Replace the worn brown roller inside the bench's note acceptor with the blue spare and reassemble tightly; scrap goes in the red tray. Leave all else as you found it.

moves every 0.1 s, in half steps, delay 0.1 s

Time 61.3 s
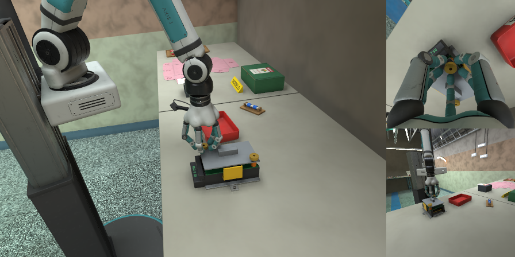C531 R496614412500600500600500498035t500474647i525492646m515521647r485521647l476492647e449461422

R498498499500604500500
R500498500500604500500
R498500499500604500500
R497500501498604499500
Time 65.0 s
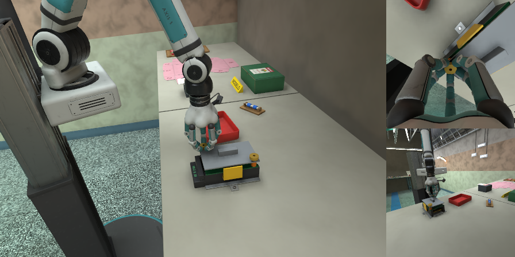C531 R495614412500600500506500400020t500482646i517495646m511515646r489514646l482494646e449461422

R498496499500396500500
R498496499500396500500
R498496499500394500500
R498496499500394500500
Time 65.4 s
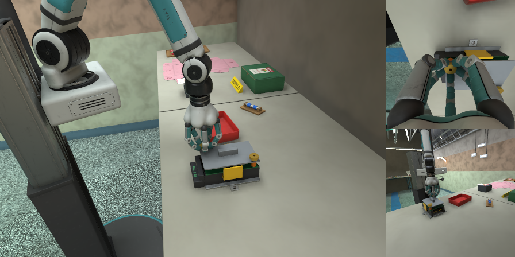C531 R495614412500600500581500442020t500482646i517494646m511515646r489515646l482494646e449461422

R498496499500394500500
R500496500500394500500
R500496500500394500500
R498496499500394500500
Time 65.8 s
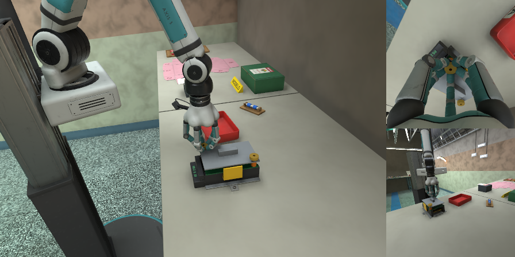C531 R495614412500600500600500507020t500482646i517494646m511514646r489515646l482494646e449461422

R498496499500394500500
R500496500500394500500
R500496500500396500500
R498496499501396498500m490490492r508490493
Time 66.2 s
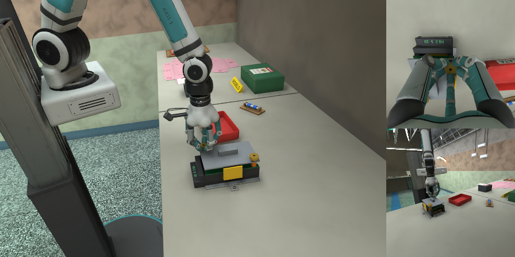C531 R495614412499600500565500576020t500482646i517494646m511514646r489514646l482494646e449461422

R498496499501394498500
R500496500500394500500
R500496500500394500500
R500496500500394500500
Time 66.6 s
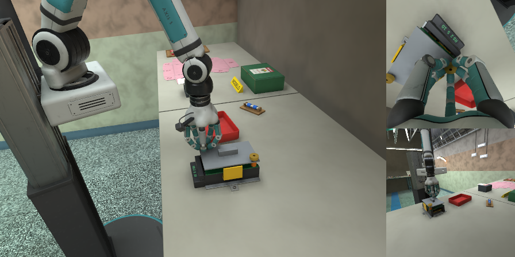C531 R495614412500600500491500600020t500482646i517494646m511515646r489514646l482494646e449461422

R498496499498394499500
R498496499501394498500
R500496500500396500500
R500496500500422500500
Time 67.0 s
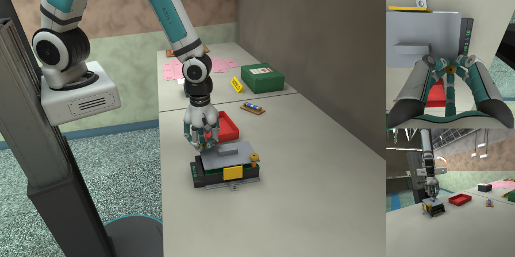C531 R495614412500600500423500564021t500482646i517495646m511515646r489515646l482494646e449461422

R498496499500464500500
hold
hold
hold
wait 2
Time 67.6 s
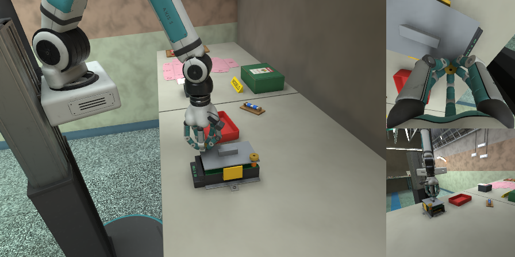C531 R496614412500600500409500542021t500482646i517495646m511515646r489515646l482494646e449461422

R498494499
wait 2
R498494499500502500500t500507497i490501495m493492495r507492495l510504495
R498494499500504500500t500502499i497500499m498498499r502498499l503501499
R498494499500510500500t500499500i501500500m500501500r500501500l499500500
R498496499500522500500
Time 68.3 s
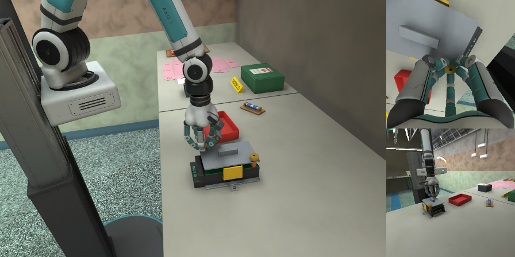C531 R496614412500600500410500544022t500482646i518494646m511516647r489516647l481494647e449461422

R498496499500552500500t500499499i501500499m500500499r499500499
R497498501500584500500m500500499r499500499l499499499
R497498501500600500500t500497500i503499500m501502499r498502499l497499500
R498500499500602500500t500495500i504499500m502504499r497503499l496498500
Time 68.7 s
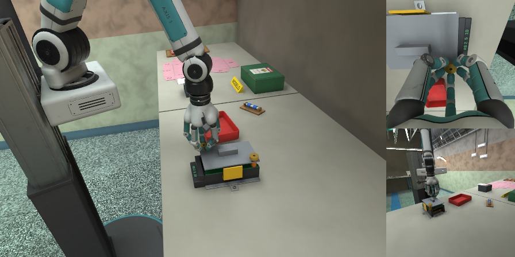C531 R496614412500600500440500580026t500480646i519494646m512517646r488517646l480494646e449461422

R498500499500602500500t500496500i504499500m502503500l497499500
R497498501500602500500r499501500l498499500
R497498501500604500500t500499501i502499501m501501501r499501501
R498498499500604500500t500499501
